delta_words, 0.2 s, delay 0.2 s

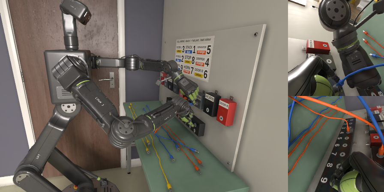R 267 391 782, 66 75 8, -12 0 99, 0, tips 15 41 124, 17 53 126, 6 44 68, -10 41 60, -22 41 54. L 262 266 789, 52 84 18, -31 -1 95, 0, tips 13 -35 124, 16 -56 124, 7 -45 63, -11 -43 56, -22 -42 51. Base. Camera 497, 1 29 96, 100 -2 0

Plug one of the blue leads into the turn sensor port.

R right 0t500505499i500496499m500500500r500500500l501500500 L right 1 tipaway 0t503473489i504523489m500500501r500500500l500500500 B500500500
